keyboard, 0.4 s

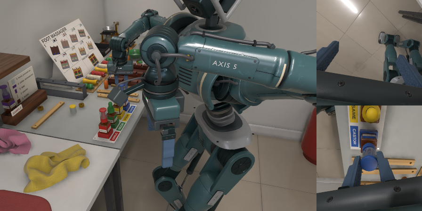R -164 623 1153, 0 100 7, -100 0 -4, 29. L 5 380 458, 0 100 0, -25 0 97, 110. Base. Camera 753, 0 53 85, 100 -1 0

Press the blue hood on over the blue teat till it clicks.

R> f2 k3 q7 x6
